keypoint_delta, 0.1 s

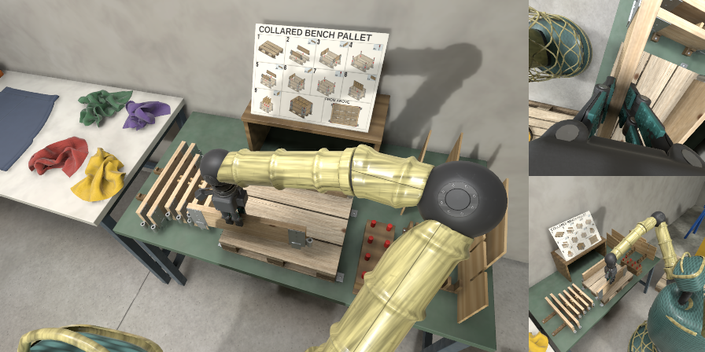R -172 800 466, -1 100 0, 27 0 96, 18. Base. Camera 1062, -9 79 60, 99 11 0

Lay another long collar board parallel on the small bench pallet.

R526509480507500517499501482 B500500500
